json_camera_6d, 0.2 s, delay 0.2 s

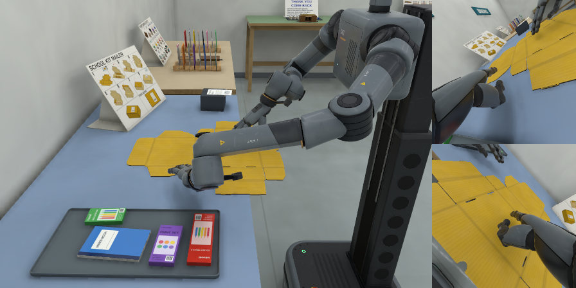R 154 -17 1361, 15 87 47, -96 24 -13, 49, tips 45 82 85, 33 143 96, 6 153 101, -22 144 97. L -66 150 1071, -10 76 64, 41 61 -67, 51, tips 33 -81 94, 34 -145 94, 6 -153 101, -22 -144 97. Base. Camera 1470, 0 -90 -44
{"right": {"position": [0.154, -0.017, 1.361], "rotation": [0.226, 0.436, -0.871, -0.962, 0.240, -0.129], "gripper": 0.049, "thumb": [0.045, 0.082, 0.085], "index": [0.033, 0.143, 0.096], "middle": [0.006, 0.153, 0.101], "ring": [-0.022, 0.144, 0.097]}, "left": {"position": [-0.066, 0.150, 1.071], "rotation": [0.905, -0.200, 0.376, 0.415, 0.614, -0.671], "gripper": 0.051, "thumb": [0.033, -0.081, 0.094], "index": [0.034, -0.145, 0.094], "middle": [0.006, -0.153, 0.101], "ring": [-0.022, -0.144, 0.097]}, "base": [0.000, 0.000, 0.000]}

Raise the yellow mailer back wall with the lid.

{"right": {"position": [0.164, 0.020, 1.357], "rotation": [0.213, 0.432, -0.877, -0.970, 0.202, -0.136], "gripper": 0.049, "thumb": [0.045, 0.082, 0.085], "index": [0.034, 0.143, 0.096], "middle": [0.006, 0.153, 0.101], "ring": [-0.022, 0.144, 0.097]}, "left": {"position": [-0.069, 0.152, 1.070], "rotation": [0.911, -0.186, 0.369, 0.400, 0.620, -0.675], "gripper": 0.050, "thumb": [0.033, -0.082, 0.094], "index": [0.034, -0.146, 0.092], "middle": [0.006, -0.154, 0.101], "ring": [-0.021, -0.144, 0.097]}, "base": [0.000, 0.000, 0.000]}
